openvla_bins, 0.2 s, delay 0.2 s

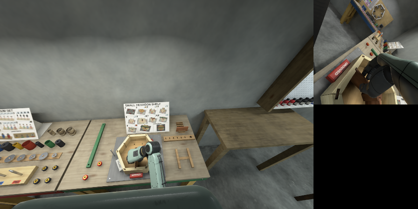R -151 407 767, -4 58 82, -99 7 -10, 22, tips 20 36 149, 30 77 150, 8 76 149, -13 48 77. Base. Head 86 42. Camera 902, 0 -74 -67

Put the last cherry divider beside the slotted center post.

128 120 121 128 128 128 55 128 128 128 128 128 128 128 128 128 128 128 129 128 128 128 128 128
